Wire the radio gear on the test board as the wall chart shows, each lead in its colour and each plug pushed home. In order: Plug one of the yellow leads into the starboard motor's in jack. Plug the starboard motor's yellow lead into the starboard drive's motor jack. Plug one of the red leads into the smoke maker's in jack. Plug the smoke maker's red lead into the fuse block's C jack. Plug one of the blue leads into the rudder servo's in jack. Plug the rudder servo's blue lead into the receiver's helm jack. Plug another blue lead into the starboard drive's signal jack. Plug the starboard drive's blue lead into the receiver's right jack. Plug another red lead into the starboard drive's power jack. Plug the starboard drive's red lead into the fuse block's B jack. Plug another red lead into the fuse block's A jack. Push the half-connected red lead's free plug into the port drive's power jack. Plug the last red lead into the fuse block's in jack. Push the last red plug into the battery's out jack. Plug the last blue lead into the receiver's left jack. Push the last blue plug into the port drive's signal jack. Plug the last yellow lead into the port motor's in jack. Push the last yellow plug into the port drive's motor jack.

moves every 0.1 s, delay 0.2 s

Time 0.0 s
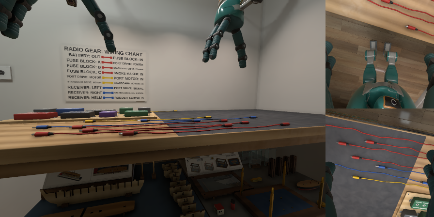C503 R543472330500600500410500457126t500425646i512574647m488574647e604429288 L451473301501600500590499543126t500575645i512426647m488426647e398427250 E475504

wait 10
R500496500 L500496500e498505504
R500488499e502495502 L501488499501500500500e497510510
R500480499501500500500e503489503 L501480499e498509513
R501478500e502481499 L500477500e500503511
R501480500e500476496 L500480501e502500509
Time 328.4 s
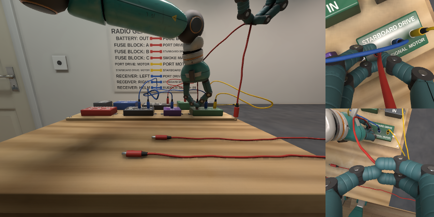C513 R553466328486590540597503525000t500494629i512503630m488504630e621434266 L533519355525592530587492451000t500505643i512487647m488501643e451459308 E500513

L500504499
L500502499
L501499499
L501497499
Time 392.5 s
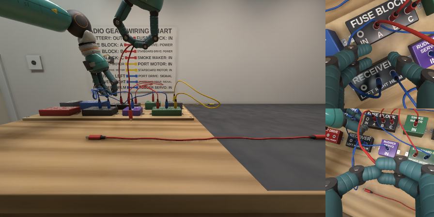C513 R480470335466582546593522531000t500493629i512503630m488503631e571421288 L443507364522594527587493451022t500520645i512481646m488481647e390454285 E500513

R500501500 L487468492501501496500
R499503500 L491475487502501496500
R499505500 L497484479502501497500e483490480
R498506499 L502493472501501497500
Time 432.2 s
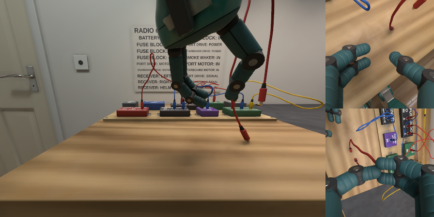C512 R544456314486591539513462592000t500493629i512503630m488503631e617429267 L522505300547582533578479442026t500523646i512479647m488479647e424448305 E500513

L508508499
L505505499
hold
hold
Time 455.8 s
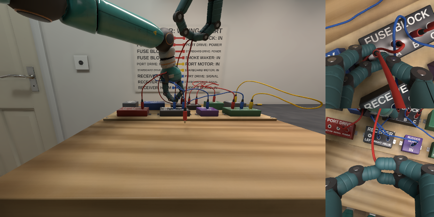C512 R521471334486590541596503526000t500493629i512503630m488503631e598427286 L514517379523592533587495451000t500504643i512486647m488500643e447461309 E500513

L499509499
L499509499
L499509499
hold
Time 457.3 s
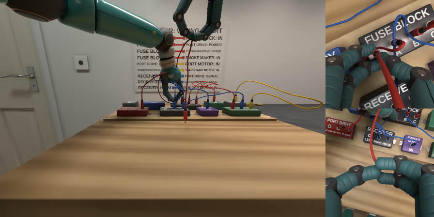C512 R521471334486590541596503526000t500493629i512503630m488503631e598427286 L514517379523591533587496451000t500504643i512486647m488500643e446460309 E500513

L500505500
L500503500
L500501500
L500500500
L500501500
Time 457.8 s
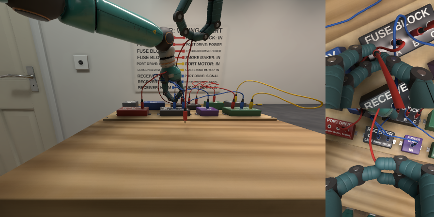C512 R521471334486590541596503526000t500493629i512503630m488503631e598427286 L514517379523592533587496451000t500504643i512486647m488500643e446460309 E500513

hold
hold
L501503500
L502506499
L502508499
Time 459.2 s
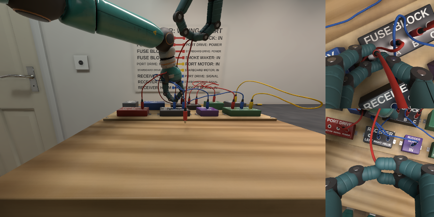C512 R521471334486590541596503526000t500493629i512503630m488503631e598427286 L514517379523591533587496451000t500504643i512486647m488500643e446460309 E500513

L499509500
hold
hold
L500510500
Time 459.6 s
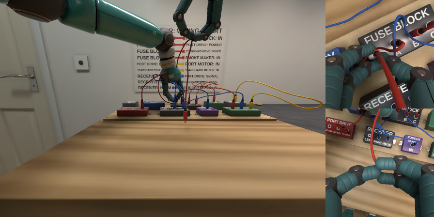C512 R521471334486590541596503526000t500493629i512503630m488503631e598427286 L514517379523591533587496451000t500504643i512486647m488500643e446461310 E500513

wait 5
L499508500
L499505500
L500503500
L500501500
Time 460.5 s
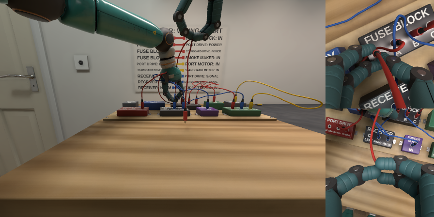C512 R521471334486590541596503526000t500493629i512503630m488503631e598427286 L514517379523591533587496451000t500504643i512486647m488500643e446461309 E500513

L500500500
hold
hold
hold
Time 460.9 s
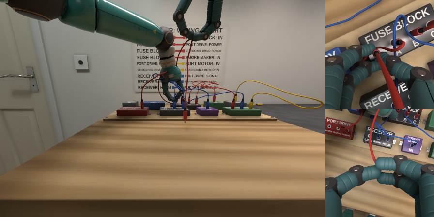C512 R521471335486590541596503526000t500493629i512503630m488503631e598427286 L514517379523592532587496451000t500504643i512486647m488500643e446460309 E500513

L500501500t500482489i500521491m500508495
Lt500496496i500510495m500497499
Lt500512501i500497499m500484503
Lt500517502i500493500m500482503
Lt500518503i500492501m500483504
Lt500513502i500493501m500490502
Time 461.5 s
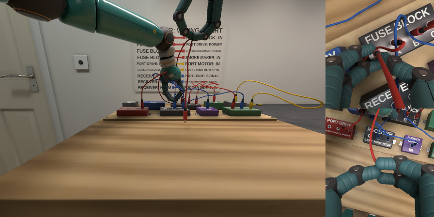C512 R521471335486590541596503526000t500493629i512503630m488503631e598427285 L514517379523592532587495451000t500507643i512486646m488496643e446460309 E500513

Lt500509501i500497500
hold
L498497498i500501500
L496492493t500500499
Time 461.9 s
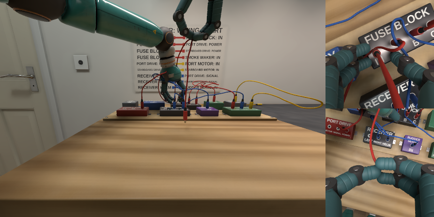C512 R521471334486590541596503526000t500493629i512503630m488503631e598427285 L514517379523592532587495451027t500524646i512479647m488481647e446460309 E500513

L494488488t500497500
L492486486t500496500
L492486486t500496500
L492487485t500497500
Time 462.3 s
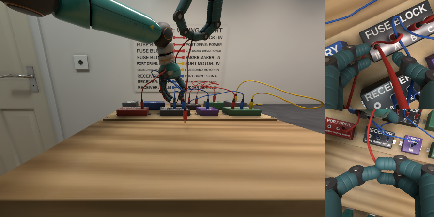C512 R521471334486590541596503526000t500493629i512503630m488503631e598427285 L513514376523592532587495451030t500526645i512479647m488480647e442458309 E500513

L493490488t500497500
L497495494
hold
hold
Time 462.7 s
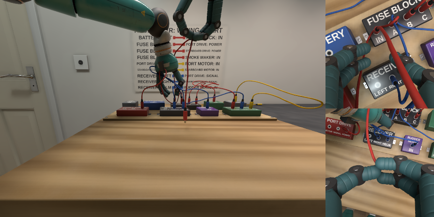C512 R521471334486590541596503526000t500493629i512503630m488503631e598427285 L509508370523592532587495451025t500522646i512479647m488480647e435454308 E500513

L500500500t500501500
hold
L502502504t500498499i500502499m500502499
L505505512500501499500t500492498i500505499m500505499
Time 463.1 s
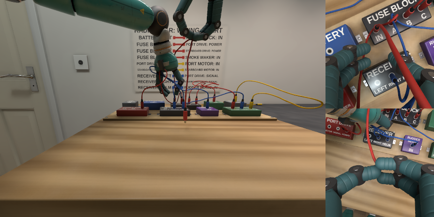C512 R521471335486590541596503526000t500493629i512503630m488503631e598427285 L509508369523592532587495451024t500521646i512479647m488480647e435453308 E500513

L507507516500501498500t500497499i500502499m500502499
L507507515t500493498i500506499m500506499
L506506513501500499500t500501500i500501500m500501500
L505505510t500496499i500504499m500504499
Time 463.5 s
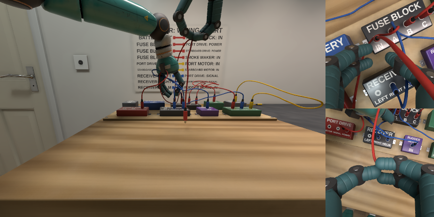C512 R521471335486590541596503526000t500493629i512503630m488503631e598427285 L511510374525592532587494451017t500516644i512482646m488483646e439456309 E500513

L503503506t500504502i500499501m500498501
L501501503
Lm500498501
hold
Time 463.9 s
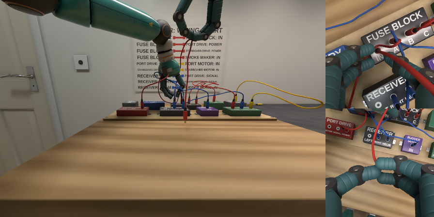C512 R521471335486590541596503526000t500493629i512503630m488503631e598427285 L513512378525591532587494451014t500516645i512484646m488485646e443458309 E500513

hold
L500505501
L500509502500500501500
L500510501
L501509500
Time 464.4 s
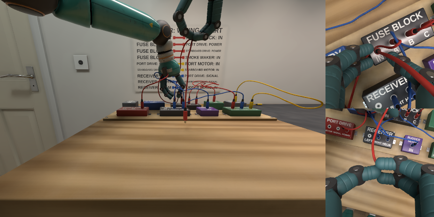C512 R521471334486590541596503526000t500493629i512503630m488503631e598427285 L513513378525591532587494451018t500518646i512483647m488483646e444459309 E500513

L500506500
hold
hold
Lt500495500i500505500m500504500
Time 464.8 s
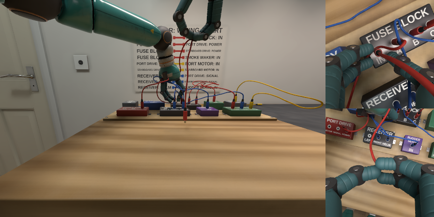C512 R521471335486590541596503526000t500493629i512503630m488503631e598427285 L513516379524591532587494451018t500518646i512483647m488483646e444460309 E500513

hold
Lt500495500i500505500m500505500
Lt500495500i500502500m500505500
Lt500495500i500500499m500505500
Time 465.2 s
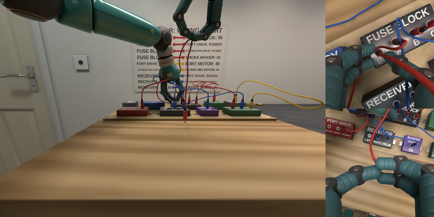C512 R521471335486590541596503526000t500493629i512503630m488503631e598427285 L513516379524591532587494451011t500514646i512486647m488486646e444460309 E500513

Lt500495500m500505500
Lt500495500m500505500
Lt500500499m500505500
Li500500501m500505500
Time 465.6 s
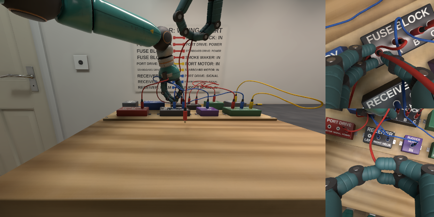C512 R521471334486590541596503526000t500493629i512503630m488503631e598427285 L513516379524591532587494451003t500509646i512486646m488492647e444460309 E500513

Lm500505500
Lt500499500i500501500m500501500
Lt500495498i500504498m500502498
Lt500491497i500507497m500505497
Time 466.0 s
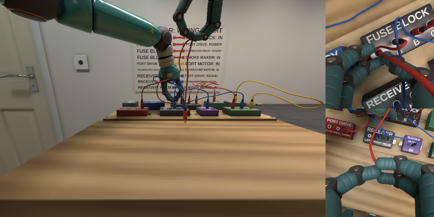C512 R521471334486590541596503526000t500493629i512503630m488503631e598427285 L513516379524591532587494451002t500510645i512485647m488497647e444460309 E500513

Lt500490496i500507497
Lm500505498
hold
hold
Lt500486493i500512495m500509495
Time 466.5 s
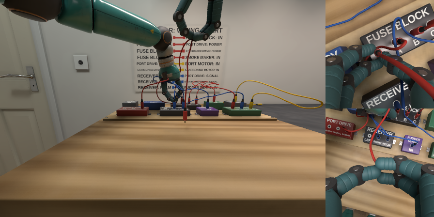C512 R521471334486590541596503526000t500493629i512503630m488503631e598427285 L513516379524591532587494451000t500507645i512486646m488499645e444460309 E500513

L501500500t500479488i500518492m500515492
Lt500478486i500519491m500515491
L501500501t500478486i500520491m500515491
L501502501m500514492
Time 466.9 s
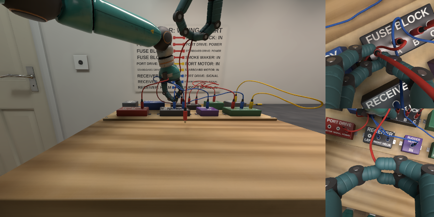C512 R521471334486590541596503526000t500493629i512503630m488503631e598427285 L513517379524591532587494451000t500506644i512486646m488500645e444460309 E500513

L501503500t500479487
L500506500
L500508500
hold
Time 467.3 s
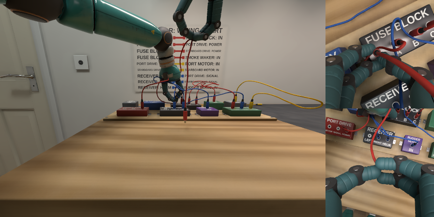C512 R521471334486590541596503526000t500493629i512503630m488503631e598427286 L514517379524591533587494451000t500505643i512486646m488501644e445461309 E500513

L500508500
hold
hold
L500508499
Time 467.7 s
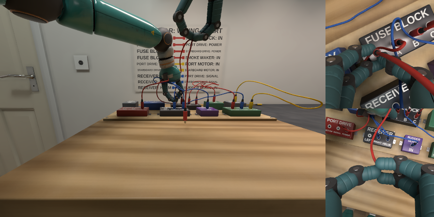C512 R521471334486590541596503526000t500493629i512503630m488503631e598427286 L514517379525591533587495451000t500504643i512486646m488501644e445461310 E500513

L500508498
L500508498
L501508498
L501508498
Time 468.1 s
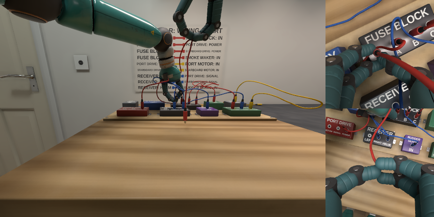C512 R521471334486590541596503526000t500493629i512503630m488503631e598427286 L514517379525591533587495451000t500504643i512486646m488501644e444461310 E500513

hold
L500508499
L500508500
hold
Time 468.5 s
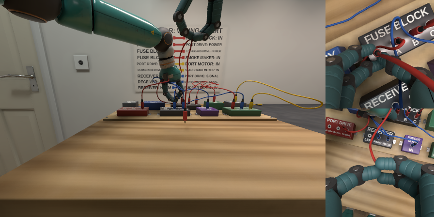C512 R521471334486590541596503526000t500493629i512503630m488503631e598427286 L514517378524591534587495451000t500504643i512486646m488501644e444461309 E500513

L499508501
hold
hold
hold
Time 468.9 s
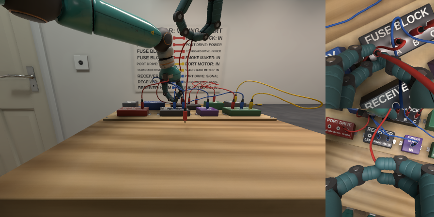C512 R521471334486590541596503526000t500493629i512503630m488503631e598427286 L514517379525591533587495451000t500504643i512486646m488501644e444461310 E500513

L500508500
hold
hold
L500509500
L500510500
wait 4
L499507500
L499505500
L500502500
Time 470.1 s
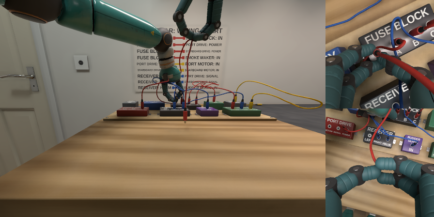C512 R521471334486590541596503526000t500493629i512503630m488503631e598427286 L514517379525591534587495451000t500504643i512486646m488501644e444461310 E500513

L500500500
hold
hold
hold
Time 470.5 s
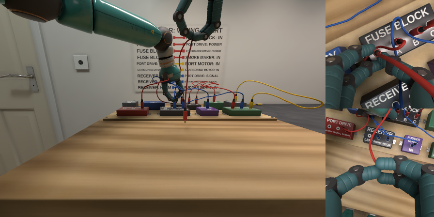C512 R521471335486590541596503526000t500493629i512503630m488503631e598427286 L514517378524591533587495451000t500504643i512486646m488501644e444461309 E500513

hold
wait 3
L500504500
L500506501
L500508502
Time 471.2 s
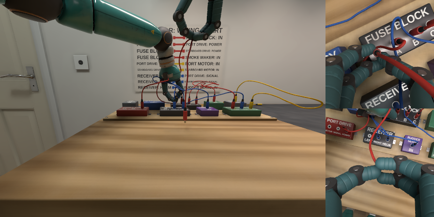C512 R521471334486590541596503526000t500493629i512503630m488503631e598427285 L514517378524591533587495451000t500504643i512486646m488501644e445461309 E500513

L500509502
L499510502
hold
L499509501
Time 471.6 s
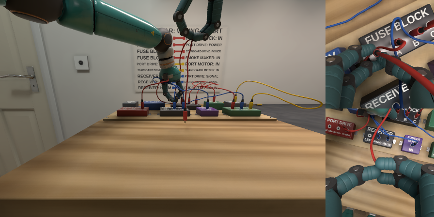C512 R521471334486590541596503526000t500493629i512503630m488503631e598427286 L514517379525591533587495451000t500504643i512486646m488501644e445461310 E500513

L500509500
hold
L500509499
hold
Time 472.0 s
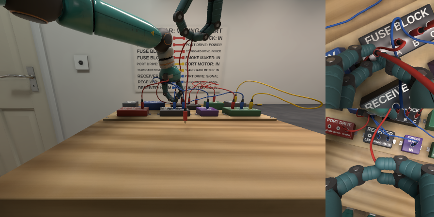C512 R521471334486590541596503526000t500493629i512503630m488503631e598427286 L514517379525591533587495451000t500504643i512486646m488501644e445461310 E500513

L500509499
hold
L500509500
hold
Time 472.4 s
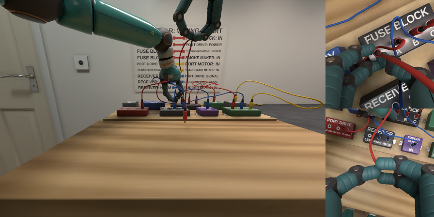C512 R521471334486590541596503526000t500493629i512503630m488503631e598427286 L514517379525591534587495451000t500504643i512486646m488501644e444461310 E500513

hold
L500510500
hold
L500511500
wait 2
L500510500
L500508500
L500505500
L500503500
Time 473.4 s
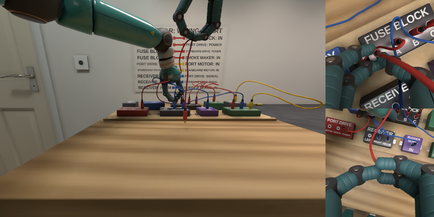C512 R521471334486590541596503526000t500493629i512503630m488503631e598427286 L514517379525591534587495451000t500504643i512486646m488501644e444461310 E500513

L500501500
L500501500
hold
L500501500
